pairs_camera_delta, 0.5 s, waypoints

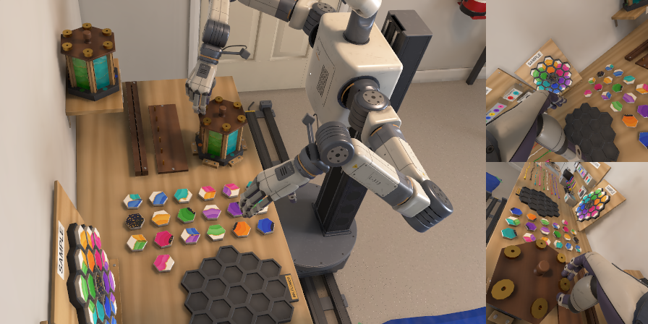R -121 -175 1537, -11 66 74, -33 68 -66, 31, tips 14 24 125, 24 70 126, 6 70 125, -10 41 65, -22 40 59. L 59 90 1130, -11 66 74, 97 -8 22, 96, tips 15 12 123, 21 -106 124, 4 -106 125, -13 -107 122, -28 -104 102. Base. Camera 1197, 11 -66 -74

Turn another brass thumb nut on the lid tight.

R: position x=+0 y=+0 z=+0 rotation rx=+0.9 ry=-5.8 rz=-6.4 grip=+1 thumb thumb_x=+0 thumb_y=+0 thumb_z=-1 index index_x=+0 index_y=+0 index_z=+0 middle middle_x=+0 middle_y=+0 middle_z=+0 ring ring_x=+0 ring_y=-1 ring_z=+0 little little_x=+1 little_y=-1 little_z=+1 | L: position x=+0 y=+0 z=+0 | base forward=+0 left=+0 turn_left=+0.0
